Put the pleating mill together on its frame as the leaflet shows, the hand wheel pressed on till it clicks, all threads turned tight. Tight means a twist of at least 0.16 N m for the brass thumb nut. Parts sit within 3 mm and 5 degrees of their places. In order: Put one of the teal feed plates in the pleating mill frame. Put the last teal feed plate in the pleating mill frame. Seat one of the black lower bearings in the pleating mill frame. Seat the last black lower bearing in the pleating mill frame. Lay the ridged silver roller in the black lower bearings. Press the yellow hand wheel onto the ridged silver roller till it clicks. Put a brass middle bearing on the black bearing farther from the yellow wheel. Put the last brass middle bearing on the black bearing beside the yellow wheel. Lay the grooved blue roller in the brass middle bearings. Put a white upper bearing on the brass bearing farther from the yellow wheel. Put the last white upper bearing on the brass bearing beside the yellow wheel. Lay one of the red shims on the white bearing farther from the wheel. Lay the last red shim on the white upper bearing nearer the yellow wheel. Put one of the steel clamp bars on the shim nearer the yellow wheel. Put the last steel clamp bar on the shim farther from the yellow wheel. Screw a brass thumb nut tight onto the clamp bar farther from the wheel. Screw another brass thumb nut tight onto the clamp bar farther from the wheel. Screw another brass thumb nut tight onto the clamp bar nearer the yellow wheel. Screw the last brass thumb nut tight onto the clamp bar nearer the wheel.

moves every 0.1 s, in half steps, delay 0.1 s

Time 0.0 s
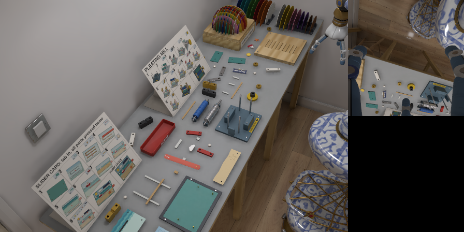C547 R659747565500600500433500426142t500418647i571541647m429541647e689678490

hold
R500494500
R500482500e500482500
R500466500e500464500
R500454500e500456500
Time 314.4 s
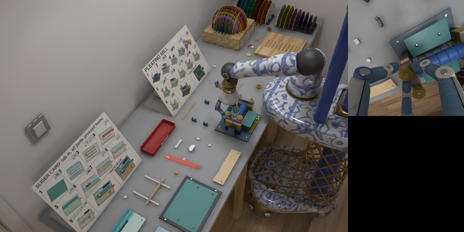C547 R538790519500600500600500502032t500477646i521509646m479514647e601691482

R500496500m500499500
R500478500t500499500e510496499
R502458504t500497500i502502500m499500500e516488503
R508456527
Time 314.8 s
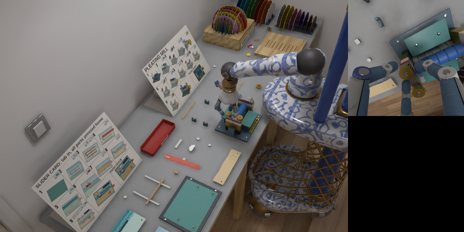C547 R538788519499600500600501502036t500475646i523512647m477514647e601691482

R514464555
R520472584
R527476604
R530482614
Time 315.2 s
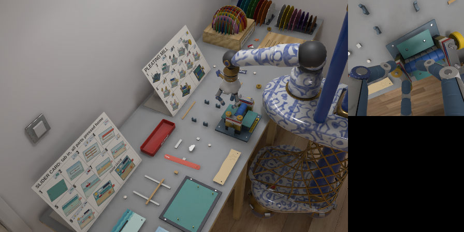C547 R540781527499600500600501502040t500472646i524514647m476514647e602685487

R530486618
R530490618e454480555
R530492618e452484559
R530494618e451486567
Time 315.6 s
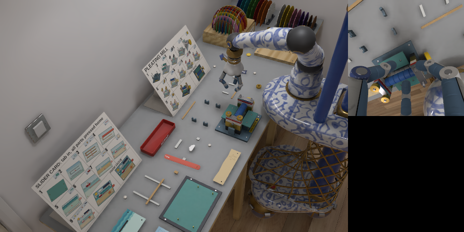C547 R547777555499600499600501501040t500472646i524514647m476514647e594679499

R530498618
R530502618
R528504618
R528512616
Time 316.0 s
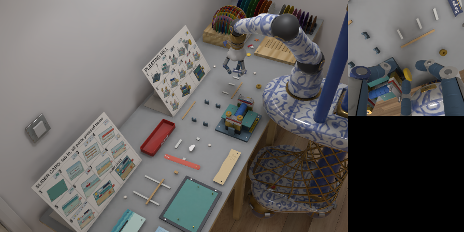C547 R554776580499600499600501501040t500472646i524514647m476514647e584676515

R527520610
R520530586
R514534557
R508524527
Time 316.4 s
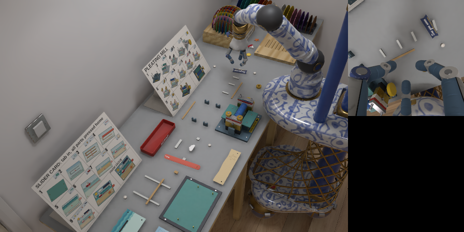C547 R559780603499600499600501501040t500472646i524514647m476514647e574677534

hold
R500500500500500500500
hold
hold
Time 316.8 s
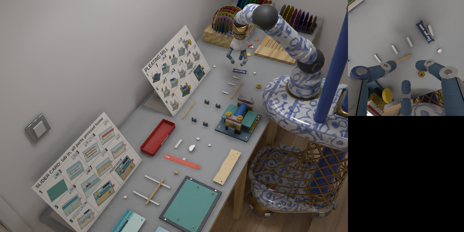C547 R561783606499600500600501501040t500472646i524514647m476514647e572679538

B499500500
R500500500 B490500500
B475500500
B462499500
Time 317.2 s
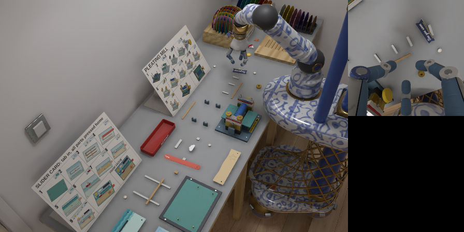C547 R561784606500600499600500501040t500472646i524514647m476514647e573679537

B455499499
B457499499
B467500500
B483500500
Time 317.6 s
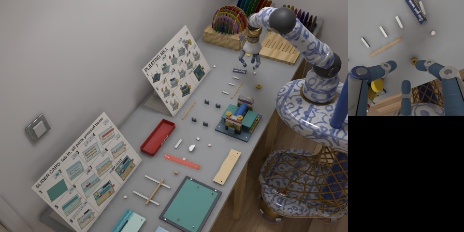C547 R577783596499600500600501501040t500472646i524514647m476514647e588679528

B495495500
B500486500
B500475500
B500465500
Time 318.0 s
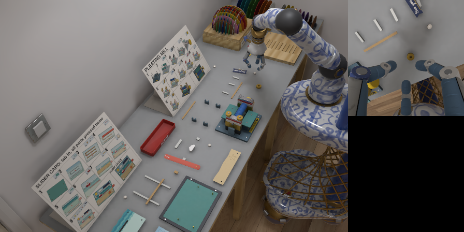C547 R581784596500600500600500501040t500472646i524514647m476514647e593679528

B501456501
B502450501
B501447500
B501446500
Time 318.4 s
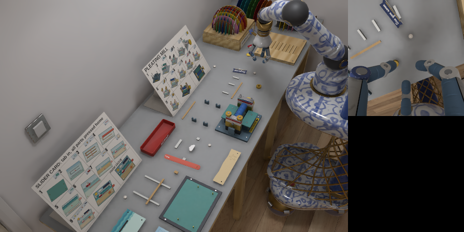C547 R591784611500600500600500501040t500472646i524514647m476514647e603679543

B501447500
B501452500
B501460500
B501469500
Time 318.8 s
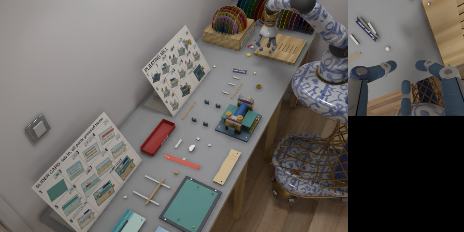C547 R603784630500600500600501501040t500472646i524514647m476514647e614679562

B500479500
hold
hold
hold
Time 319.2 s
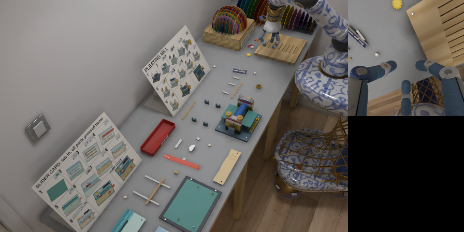C547 R608784638499600499600501501040t500472646i524514647m476514647e619679570

hold
hold
hold
R508504533500484500500
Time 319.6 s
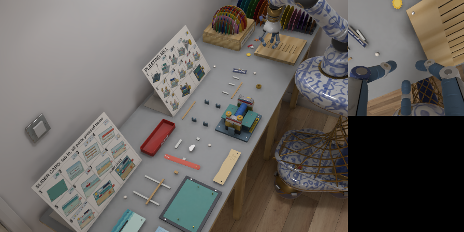C547 R608784638500600500600500501040t500472646i524514647m476514647e619679569

R516508567500464500500
R520512590500448500500
R520512594500438500500
R522512594500434500500
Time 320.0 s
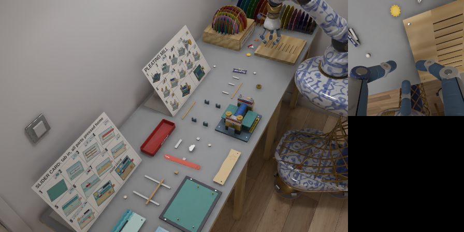C547 R610785650500600499597500524040t500472646i524514647m476514647e618680581

R520512590500434502500
R518512583500432502500e507518577
R519512579502432502500e509520571
R517512577502432502500e513520569
